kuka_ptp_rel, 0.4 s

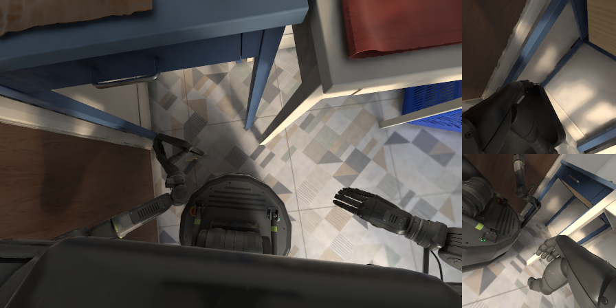R joints -8 111 -61 121 -131 -46 156, 200 -355 438, 8 19 -98, 38 90 21, 50, tips 15 14 124, 21 79 125, 4 79 125, -13 79 122, -27 82 110. L joints 5 39 -51 100 100 78 23, 382 277 347, 93 -21 -29, -23 -97 -2, 96, tips 15 26 116, 21 -117 117, 5 -116 120, -12 -115 118, -29 -110 98. Torso joints 5. Base. Head 5 55. Camera 301 6 970, 7 5 -100, 7 -100 -5

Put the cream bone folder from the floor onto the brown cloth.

R: PTP_REL {A1 -0.03, A2 -0.06, A3 -0.03, A4 -0.11, A5 -0.07, A6 -0.12, A7 0.01}
L: PTP_REL {A1 -0.07, A2 0.08, A3 0.00, A4 0.16, A5 -0.01, A6 0.01, A7 -0.12}
SET_base({forward -2.0, left -3.7, turn_left 0.28})
